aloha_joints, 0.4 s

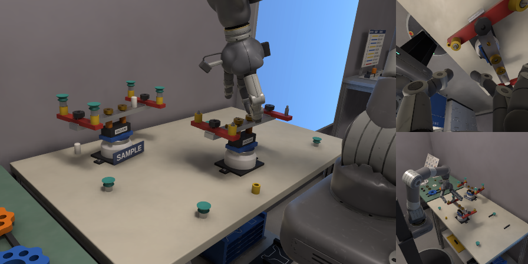R joints 95 24 117 124 -64 103 40, 370 -28 208, -15 -27 -95, 80 -60 5, 36, tips 0 -31 176, 30 122 159, 0 28 178, -30 122 159. Torso joints 680. Base. Camera -74 634 428, 64 -68 -34, -71 -70 6
[1.660, 0.428, 2.044, 2.163, -1.115, 1.796, 0.694, 0.24, 0.000, -0.031, 0.176, 0.030, 0.122, 0.159, 0.000, 0.028, 0.178, -0.030, 0.122, 0.159, 0.680, 0.000, 0.000, 0.000]

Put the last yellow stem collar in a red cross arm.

[1.698, 0.322, 1.864, 2.098, -0.971, 1.808, 0.959, 0.24, 0.000, -0.031, 0.176, 0.030, 0.125, 0.157, 0.000, 0.029, 0.178, -0.030, 0.126, 0.155, 0.679, 0.000, 0.000, 0.000]
